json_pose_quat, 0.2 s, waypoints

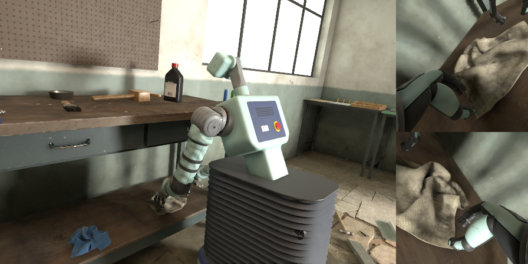R 616 -108 297, 5 2 -100, 94 34 5, 34, tips 13 16 105, 18 63 105, 4 62 105. L 572 119 297, 5 0 -100, -99 15 -5, 35, tips 13 -16 104, 18 -63 105, 3 -63 105. Base. Camera -529 998 1085, 68 -70 -23, -70 -71 9
{"right": {"position": [0.616, -0.108, 0.297], "rotation": [0.012, 0.572, 0.820, 0.022], "gripper": 0.034, "thumb": [0.013, 0.016, 0.105], "index": [0.018, 0.063, 0.105], "middle": [0.004, 0.062, 0.105]}, "left": {"position": [0.572, 0.119, 0.297], "rotation": [0.016, -0.652, 0.758, -0.017], "gripper": 0.035, "thumb": [0.013, -0.016, 0.104], "index": [0.018, -0.063, 0.105], "middle": [0.003, -0.063, 0.105]}, "base": [0.000, 0.000, 0.000]}

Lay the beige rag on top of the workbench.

{"right": {"position": [0.622, -0.108, 0.262], "rotation": [0.015, 0.572, 0.820, 0.022], "thumb": [0.013, 0.016, 0.104]}, "left": {"position": [0.576, 0.118, 0.263], "rotation": [0.017, -0.655, 0.756, -0.018], "index": [0.018, -0.061, 0.105]}}
